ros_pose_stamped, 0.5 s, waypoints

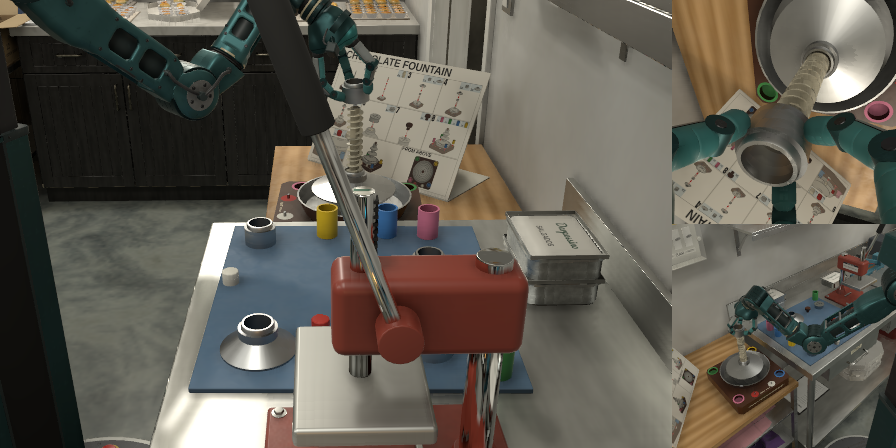R 398 470 1082, 22 29 -93, -97 14 -19, 46, tips 0 -35 152, 21 12 152, -30 17 152. Base. Camera 916 -831 1458, -35 83 -43, 92 39 0
pose: {position: {x: 0.3975, y: 0.4698, z: 1.0818}, orientation: {x: -0.655, y: 0.733, z: 0.035, w: 0.181}}
gripper: {position: 0.0458}
thumb: {thumb_x: 0.0000, thumb_y: -0.0348, thumb_z: 0.1523}
index: {index_x: 0.0210, index_y: 0.0121, index_z: 0.1521}
middle: {middle_x: -0.0300, middle_y: 0.0173, middle_z: 0.1520}
base: {forward: 0.0000, left: 0.0000, turn_left: 0.000}

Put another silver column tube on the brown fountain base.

pose: {position: {x: 0.3973, y: 0.4697, z: 1.0683}, orientation: {x: -0.658, y: 0.737, z: 0.026, w: 0.153}}
gripper: {position: 0.0307}
thumb: {thumb_x: 0.0000, thumb_y: -0.0255, thumb_z: 0.1497}
index: {index_x: 0.0139, index_y: 0.0081, index_z: 0.1495}
middle: {middle_x: -0.0200, middle_y: 0.0093, middle_z: 0.1490}
